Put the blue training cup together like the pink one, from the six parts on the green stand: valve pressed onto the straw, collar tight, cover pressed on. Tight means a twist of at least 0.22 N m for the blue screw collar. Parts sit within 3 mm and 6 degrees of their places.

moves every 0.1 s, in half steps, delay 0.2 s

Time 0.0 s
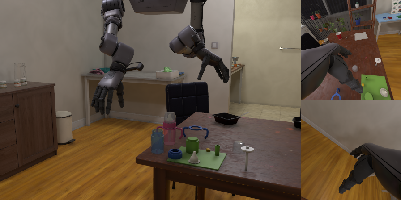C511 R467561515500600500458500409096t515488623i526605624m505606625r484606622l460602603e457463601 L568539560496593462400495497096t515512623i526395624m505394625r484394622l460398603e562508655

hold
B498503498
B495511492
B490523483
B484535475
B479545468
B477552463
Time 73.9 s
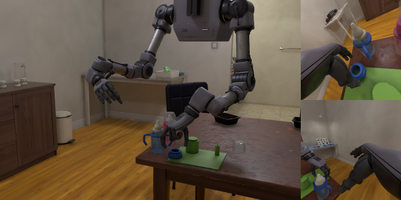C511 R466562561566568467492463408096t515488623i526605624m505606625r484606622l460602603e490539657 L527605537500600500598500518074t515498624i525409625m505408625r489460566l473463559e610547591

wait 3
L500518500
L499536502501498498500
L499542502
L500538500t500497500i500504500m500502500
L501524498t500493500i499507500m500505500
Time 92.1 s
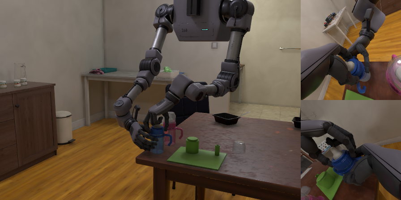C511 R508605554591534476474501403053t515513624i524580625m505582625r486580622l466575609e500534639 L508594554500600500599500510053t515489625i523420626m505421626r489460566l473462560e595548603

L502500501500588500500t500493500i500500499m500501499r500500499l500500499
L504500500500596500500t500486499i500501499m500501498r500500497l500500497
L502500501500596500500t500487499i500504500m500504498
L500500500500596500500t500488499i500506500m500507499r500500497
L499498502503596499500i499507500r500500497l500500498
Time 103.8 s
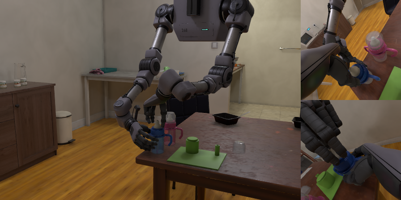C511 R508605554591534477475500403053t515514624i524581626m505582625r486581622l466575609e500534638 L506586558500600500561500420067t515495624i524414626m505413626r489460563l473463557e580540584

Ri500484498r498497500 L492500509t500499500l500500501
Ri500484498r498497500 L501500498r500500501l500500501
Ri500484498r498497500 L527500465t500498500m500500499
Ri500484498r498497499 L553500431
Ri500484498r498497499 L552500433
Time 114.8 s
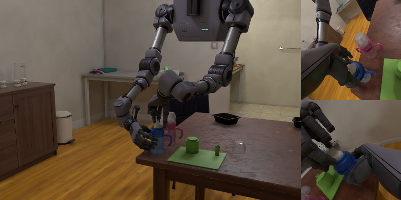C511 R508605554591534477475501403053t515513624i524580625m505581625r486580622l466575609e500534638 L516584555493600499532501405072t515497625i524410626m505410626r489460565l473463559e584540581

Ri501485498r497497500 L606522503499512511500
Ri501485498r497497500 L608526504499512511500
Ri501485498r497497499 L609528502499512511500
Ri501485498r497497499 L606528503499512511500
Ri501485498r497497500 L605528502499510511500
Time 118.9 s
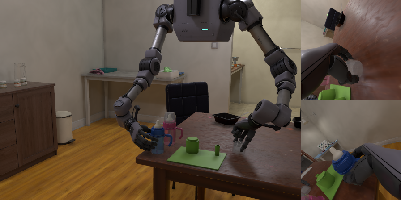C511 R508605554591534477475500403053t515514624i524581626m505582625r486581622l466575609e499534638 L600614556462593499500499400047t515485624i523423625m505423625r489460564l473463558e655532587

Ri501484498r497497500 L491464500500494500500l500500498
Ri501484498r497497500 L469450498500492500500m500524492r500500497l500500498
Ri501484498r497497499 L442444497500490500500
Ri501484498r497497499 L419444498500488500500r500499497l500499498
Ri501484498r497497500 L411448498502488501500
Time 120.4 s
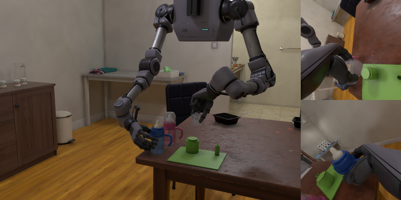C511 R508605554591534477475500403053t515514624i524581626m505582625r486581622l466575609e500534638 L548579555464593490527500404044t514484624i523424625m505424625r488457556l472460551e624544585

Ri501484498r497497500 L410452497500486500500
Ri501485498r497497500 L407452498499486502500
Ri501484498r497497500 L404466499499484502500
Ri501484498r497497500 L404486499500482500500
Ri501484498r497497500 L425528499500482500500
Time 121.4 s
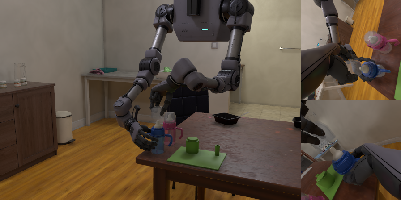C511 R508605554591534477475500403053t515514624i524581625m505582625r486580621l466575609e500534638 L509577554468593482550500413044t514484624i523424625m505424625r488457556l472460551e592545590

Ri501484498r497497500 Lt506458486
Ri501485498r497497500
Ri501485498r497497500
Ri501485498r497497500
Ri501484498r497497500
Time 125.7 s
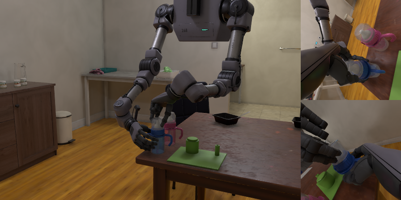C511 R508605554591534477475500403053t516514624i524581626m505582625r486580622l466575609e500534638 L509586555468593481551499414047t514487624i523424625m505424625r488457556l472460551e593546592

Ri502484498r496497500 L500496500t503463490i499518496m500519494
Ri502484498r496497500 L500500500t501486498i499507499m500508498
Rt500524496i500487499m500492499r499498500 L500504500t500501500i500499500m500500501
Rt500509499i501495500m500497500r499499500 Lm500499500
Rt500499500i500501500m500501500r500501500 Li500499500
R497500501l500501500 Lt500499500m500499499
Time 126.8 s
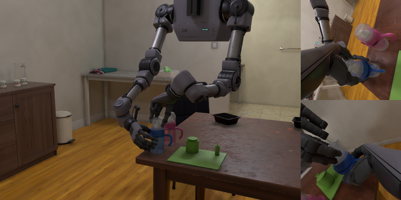C511 R508605554591534477475500403058t516511624i524584626m505584626r486582622l466578609e499534638 L509586555468593481551499414062t514493624i524416626m505416626r488458558l473461553e593546592

Rt500490500i501510500m500510500r499510500l497513499 Li500498500r500501505l500501504
Rt499493500l498509498 Lr500501504
Ri500503500l499504498
Ri500499500m500500499 Ll500500501
hold
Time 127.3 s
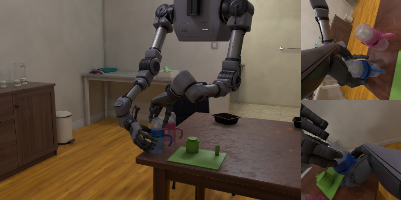C511 R508605554591534477475500403082t515499624i525595626m505595626r485594622l462592608e499534638 L509586555468593481551499414072t515497624i524410626m505410626r489460565l473462559e593546592

Rt500501500m500499500l500501500 L500498500
L500482500
L500460500
L502442505
R498500499 L507436513
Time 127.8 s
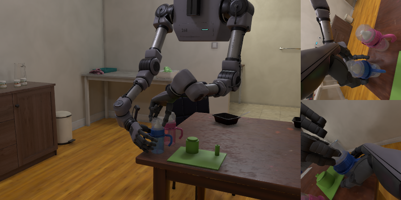C511 R508605554591534477475500403080t515499625i525594626m505594625r485594622l462594607e499534638 L509582555468593481551499414073t515497624i524410626m505410626r489460566l473462559e593546591

R482494504 L517436530
R460484510 L527442545
R442476518 L528456548
R433470522 L521472535
R427456519 L512484519
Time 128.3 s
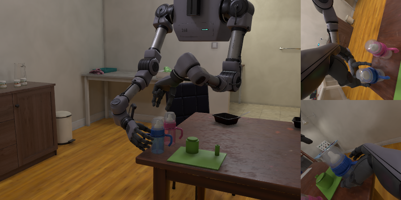C511 R501602556591534477475501403080t515500625i525594626m505594625r485594622l462593607e497535641 L514567563468593480551499414073t515497624i524410626m505410626r489460566l473462559e595547596

R431448516
R446454513
R462464511 L500500500
R479478504
hold
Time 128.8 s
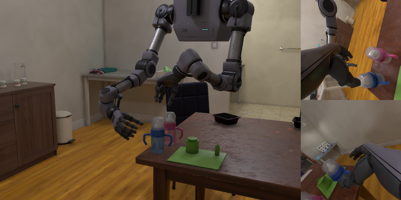C511 R485591560591535477475500403080t515500625i525594626m505594625r485594622l462593607e494537648 L516565565468593481551499414073t515497624i524410626m505410626r489460566l473462559e596548598

hold
R500500500
hold
hold
hold
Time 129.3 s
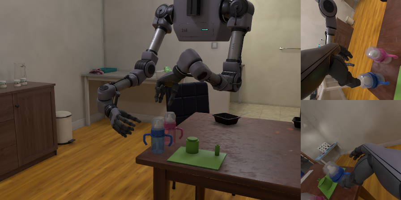C511 R484590560591534477475500403080t515500625i525594626m505594625r485594622l462593607e493537649 L516565565468593481551499414073t515497624i524410626m505410626r489460566l473462559e596548598

hold
hold
hold
hold
hold
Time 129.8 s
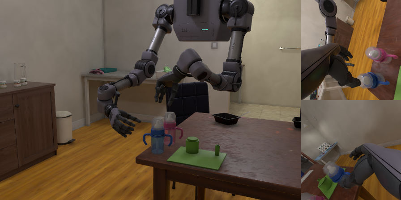C511 R484590560591534477475500403080t515500625i525594626m505594625r485594622l462593607e493537649 L516565565468593481551499414073t515497624i524410626m505410626r489460566l473462559e596548598

done
